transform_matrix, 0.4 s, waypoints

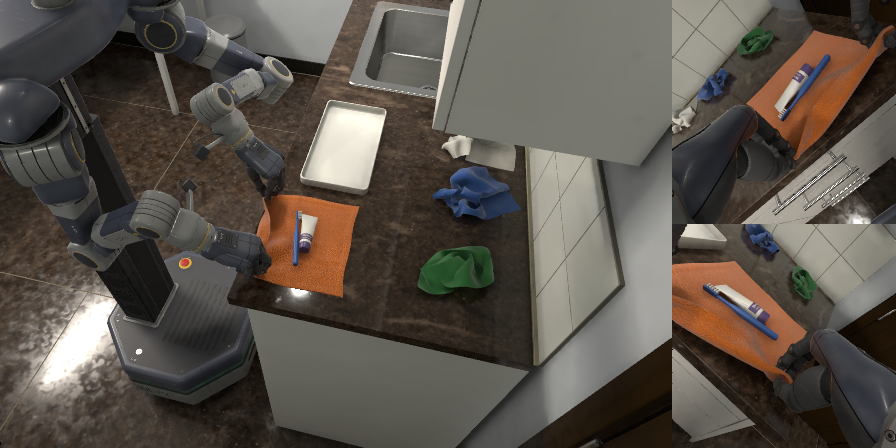R 397 -178 946, 14 4 -99, 96 25 14, 1, tips 16 42 122, 23 59 125, 6 58 124, -10 43 56, -22 41 51. L 363 24 946, 1 -1 -100, -99 16 -1, 0, tips 14 -39 126, 21 -51 126, 4 -50 126, -13 -47 122, -28 -49 109. Base. Camera 658 -655 1761, -11 61 -79, 97 23 3
right matrix: -0.252 0.958 0.137 0.397 0.968 0.250 0.038 -0.178 0.002 0.143 -0.990 0.946; gripper: 0.001; thumb: 0.016 0.042 0.122; index: 0.023 0.059 0.125; middle: 0.006 0.058 0.124; ring: -0.010 0.043 0.056; little: -0.022 0.041 0.051
left matrix: -0.163 -0.987 0.010 0.363 -0.987 0.163 -0.008 0.024 0.006 -0.012 -1.000 0.946; gripper: 0.000; thumb: 0.014 -0.039 0.126; index: 0.021 -0.051 0.126; middle: 0.004 -0.050 0.126; ring: -0.013 -0.047 0.122; little: -0.028 -0.049 0.109
base: 0.000 0.000 0.000

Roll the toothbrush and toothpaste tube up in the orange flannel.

right matrix: -0.253 0.952 0.173 0.389 0.967 0.249 0.046 -0.180 0.001 0.179 -0.984 0.938; gripper: 0.000; thumb: 0.016 0.052 0.118; index: 0.022 0.051 0.122; middle: 0.006 0.054 0.122; ring: -0.011 0.043 0.056; little: -0.021 0.041 0.052
left matrix: -0.147 -0.983 0.106 0.345 -0.989 0.146 -0.016 0.021 0.000 -0.107 -0.994 0.935; thumb: 0.017 -0.062 0.117; index: 0.019 -0.038 0.121; middle: 0.005 -0.044 0.123
